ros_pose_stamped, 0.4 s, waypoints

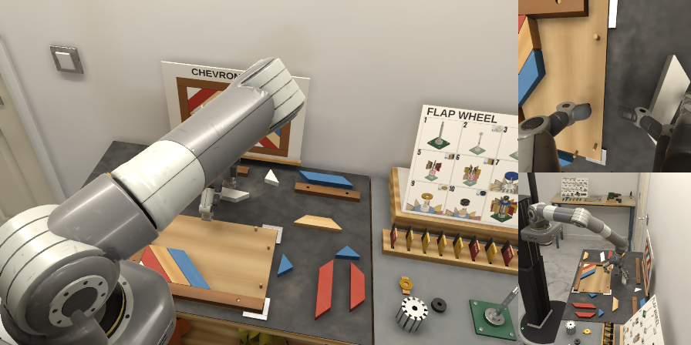R 580 82 893, -21 -5 -98, 95 21 -22, 39, tips 0 -33 158, 30 125 157, 0 30 160, -30 122 159. Base. Camera -117 -325 1794, 68 26 -69, 38 -92 3
pose: {position: {x: 0.5798, y: 0.0816, z: 0.8931}, orientation: {x: -0.624, y: -0.774, z: 0.086, w: 0.067}}
gripper: {position: 0.0395}
thumb: {thumb_x: 0.0000, thumb_y: -0.0327, thumb_z: 0.1581}
index: {index_x: 0.0303, index_y: 0.1251, index_z: 0.1565}
middle: {middle_x: 0.0000, middle_y: 0.0300, middle_z: 0.1599}
ring: {ring_x: -0.0303, ring_y: 0.1224, ring_z: 0.1591}
base: {forward: 0.0000, left: 0.0000, turn_left: 0.000}

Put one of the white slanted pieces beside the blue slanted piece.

pose: {position: {x: 0.6286, y: 0.0924, z: 0.9066}, orientation: {x: -0.627, y: -0.778, z: 0.029, w: 0.022}}
thumb: {thumb_x: 0.0000, thumb_y: -0.0326, thumb_z: 0.1581}
index: {index_x: 0.0303, index_y: 0.1242, index_z: 0.1576}
middle: {middle_x: 0.0000, middle_y: 0.0302, middle_z: 0.1598}
ring: {ring_x: -0.0303, ring_y: 0.1258, ring_z: 0.1557}
base: {forward: 0.0002, left: 0.0000, turn_left: 0.000}
